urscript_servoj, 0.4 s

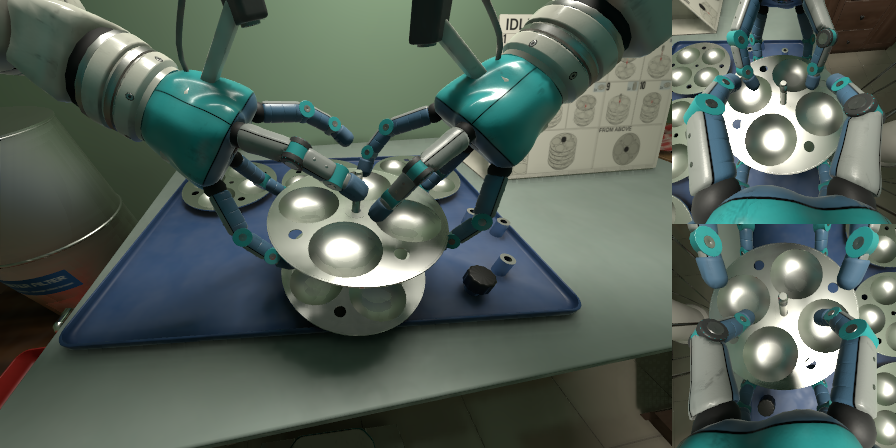R joints 54 57 -63 130 77 -56 126, 333 -91 123, 2 58 -81, 68 -60 -41, 85, tips 0 -49 124, 49 0 123, 0 50 123, -50 0 123. L joints 56 46 -68 121 -100 39 -61, 335 -8 136, -4 -80 -60, -73 -39 56, 114, tips 0 64 123, 64 0 123, 0 -64 123, -64 0 123. Torso joints 487. Base. Head -6 42. Camera 160 -9 257, 74 -8 -67, -10 -99 0
servoj([0.9470, 1.0031, -1.1028, 2.2679, 1.3511, -0.9710, 2.2055]) # right
rq_move(83) # right
set_thumb([0.000, -0.049, 0.124]) # right
set_index([0.049, 0.000, 0.123]) # right
set_middle([0.000, 0.050, 0.123]) # right
set_ring([-0.050, 0.000, 0.123]) # right
servoj([0.9802, 0.8002, -1.1861, 2.1133, -1.7457, 0.6814, -1.0594]) # left
rq_move(24) # left
set_thumb([0.000, 0.064, 0.123]) # left
set_index([0.064, 0.000, 0.123]) # left
set_middle([0.000, -0.064, 0.123]) # left
set_ring([-0.064, 0.000, 0.123]) # left
set_torso([0.487])
set_base([0.000, 0.000, 0.0000])
set_head([-0.1044, 0.7342])

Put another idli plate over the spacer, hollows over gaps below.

servoj([0.8581, 0.9619, -1.1603, 2.2027, 1.2486, -0.9168, 2.1509]) # right
rq_move(85) # right
set_thumb([0.000, -0.048, 0.123]) # right
set_middle([0.000, 0.049, 0.124]) # right
set_ring([-0.049, 0.000, 0.122]) # right
servoj([0.9034, 0.7650, -1.2372, 2.0341, -1.7705, 0.6269, -1.1679]) # left
rq_move(25) # left
set_index([0.063, 0.000, 0.123]) # left
set_middle([0.000, -0.063, 0.123]) # left
set_ring([-0.063, 0.000, 0.124]) # left
set_base([0.000, 0.000, -0.0002])
